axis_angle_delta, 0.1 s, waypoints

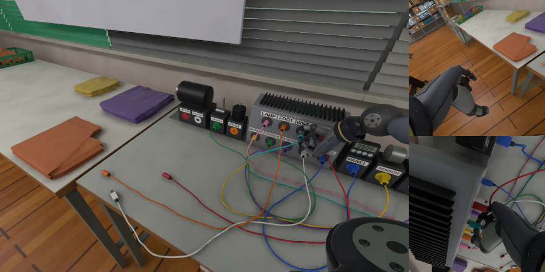R 380 -560 925, 96 13 -26, -25 -8 -96, 2, tips 17 34 106, 18 57 108, 6 45 63, -10 43 56, -22 42 51. L 429 382 1091, 9 -24 -97, -94 -34 -1, 51, tips 15 -2 124, 15 -92 125, 6 -43 74, -10 -40 66, -21 -39 59. Base. Head -31 38. Camera 123 -43 1302, 68 -41 -61, -51 -86 0

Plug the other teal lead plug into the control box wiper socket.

right position: 0.5 -0.9 0.2; rotation: -0.20 -0.05 -0.98 3.6; gripper: 0.0; thumb: 0.5 2.6 -1.8; index: 0.6 -2.5 -1.9; middle: 0.0 -0.1 0.2; ring: 0.0 0.0 0.1; little: 0.0 0.0 0.0
left position: 0.1 -0.1 -0.1; rotation: 0.79 0.61 -0.02 0.1; gripper: 5.0; thumb: 0.1 0.0 0.0; index: 0.0 0.0 0.0; middle: 0.0 0.0 0.0; ring: 0.0 0.0 -0.1; little: 0.0 0.0 0.0
base: 0.0 0.0 0.0
head: 0.3 0.0
